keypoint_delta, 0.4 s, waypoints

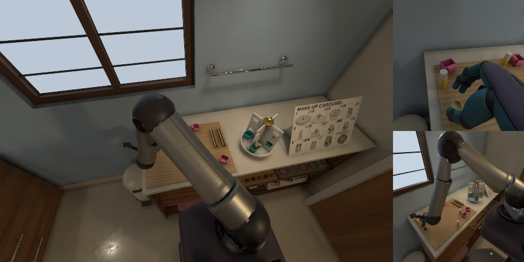R -270 761 477, -43 86 26, 37 -9 92, 34, tips 15 22 124, 24 71 125, 6 72 125, -10 40 66, -22 39 60. Base. Head -11 52. Camera 852, 0 79 61, 100 0 0

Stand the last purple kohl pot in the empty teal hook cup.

R502500501498500495501500504t500500500m500500500r500500500l500500500 B500500500 E501500
